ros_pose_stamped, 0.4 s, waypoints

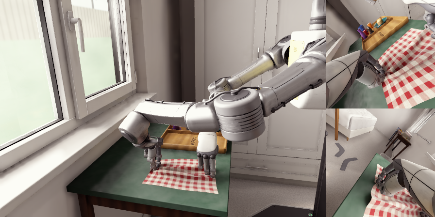R 423 305 765, -1 1 -100, 5 100 1, 0, tips 19 50 129, 25 60 133, 6 43 129, -11 44 64. L 633 305 766, 0 0 -100, 4 100 0, 0, tips 19 -49 130, 25 -62 135, 5 -55 133, -11 -47 60. Base. Camera 358 1071 1242, 27 -92 -29, -96 -27 -5
right_pose: {position: {x: 0.4228, y: 0.3052, z: 0.7647}, orientation: {x: -0.025, y: -1.000, z: -0.005, w: 0.004}}
right_gripper: {position: 0.0000}
right_thumb: {thumb_x: 0.0190, thumb_y: 0.0504, thumb_z: 0.1292}
right_index: {index_x: 0.0250, index_y: 0.0598, index_z: 0.1335}
right_middle: {middle_x: 0.0056, middle_y: 0.0431, middle_z: 0.1286}
right_ring: {ring_x: -0.0108, ring_y: 0.0439, ring_z: 0.0642}
left_pose: {position: {x: 0.6333, y: 0.3048, z: 0.7659}, orientation: {x: -0.022, y: -1.000, z: 0.001, w: 0.002}}
left_gripper: {position: 0.0000}
left_thumb: {thumb_x: 0.0186, thumb_y: -0.0487, thumb_z: 0.1303}
left_index: {index_x: 0.0247, index_y: -0.0620, index_z: 0.1354}
left_middle: {middle_x: 0.0046, middle_y: -0.0554, middle_z: 0.1329}
left_ring: {ring_x: -0.0107, ring_y: -0.0465, ring_z: 0.0603}
base: {forward: 0.0000, left: 0.0000, turn_left: 0.000}

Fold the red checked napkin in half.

right_pose: {position: {x: 0.4228, y: 0.3052, z: 0.7647}, orientation: {x: -0.024, y: -1.000, z: 0.001, w: -0.002}}
right_thumb: {thumb_x: 0.0199, thumb_y: 0.0651, thumb_z: 0.1227}
right_index: {index_x: 0.0229, index_y: 0.0481, index_z: 0.1290}
right_middle: {middle_x: 0.0054, middle_y: 0.0390, middle_z: 0.1280}
right_ring: {ring_x: -0.0108, ring_y: 0.0457, ring_z: 0.0602}
left_thumb: {thumb_x: 0.0196, thumb_y: -0.0649, thumb_z: 0.1234}
left_index: {index_x: 0.0227, index_y: -0.0461, index_z: 0.1295}
left_middle: {middle_x: 0.0056, middle_y: -0.0465, middle_z: 0.1290}
left_ring: {ring_x: -0.0106, ring_y: -0.0466, ring_z: 0.0603}
base: {forward: 0.0000, left: -0.0001, turn_left: 0.000}
